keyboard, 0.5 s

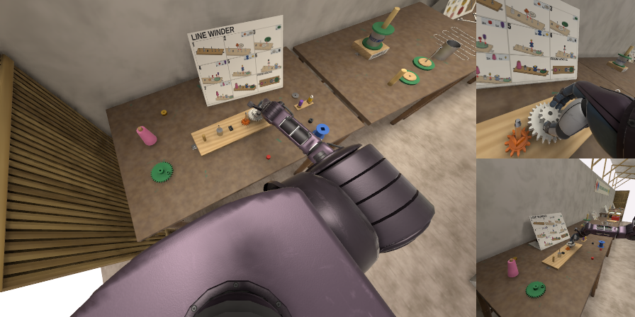R 86 602 501, -38 90 22, 44 -4 90, 28, tips 13 19 104, 20 58 105, 5 60 105, -9 36 47, -18 35 42. Base. Head -30 66. Camera 669, 0 91 41, 100 0 0

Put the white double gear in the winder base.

> f12 x16 thumb -1 0 0
